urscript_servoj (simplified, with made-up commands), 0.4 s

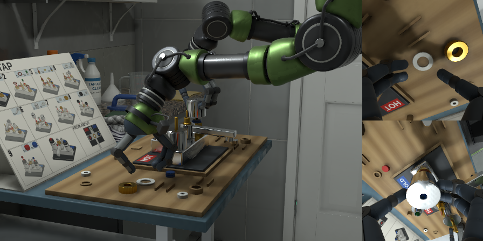R joints -28 0 102 -33 -79 -124, 480 -79 137, 0 0 -100, -88 47 0, 46, tips 0 -31 132, 12 31 134, -12 31 133. L joints -12 1 84 -38 -69 -108, 502 198 37, 0 0 -100, 63 78 0, 46, tips 0 32 129, 12 -31 131, -12 -31 131. Torso joints 821. Base. Camera 52 1174 379, 34 -92 -21, -94 -35 0
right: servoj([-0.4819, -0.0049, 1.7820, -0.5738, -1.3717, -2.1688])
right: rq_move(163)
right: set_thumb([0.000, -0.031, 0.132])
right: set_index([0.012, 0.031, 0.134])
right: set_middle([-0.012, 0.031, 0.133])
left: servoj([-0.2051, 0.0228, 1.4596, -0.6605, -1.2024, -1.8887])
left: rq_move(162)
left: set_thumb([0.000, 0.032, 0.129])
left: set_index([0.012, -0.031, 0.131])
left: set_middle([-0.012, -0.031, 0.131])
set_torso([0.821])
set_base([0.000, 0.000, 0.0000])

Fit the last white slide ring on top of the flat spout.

right: servoj([-0.4845, -0.0113, 1.7510, -0.5792, -1.3418, -2.1457])
right: rq_move(192)
right: set_thumb([0.000, -0.029, 0.131])
right: set_index([0.012, 0.028, 0.132])
right: set_middle([-0.012, 0.028, 0.132])
left: servoj([-0.2025, 0.0261, 1.3972, -0.6747, -1.1545, -1.8516])
left: rq_move(160)
left: set_thumb([0.000, 0.033, 0.129])
left: set_index([0.012, -0.032, 0.131])
left: set_middle([-0.012, -0.032, 0.130])
set_base([0.000, 0.000, 0.0001])
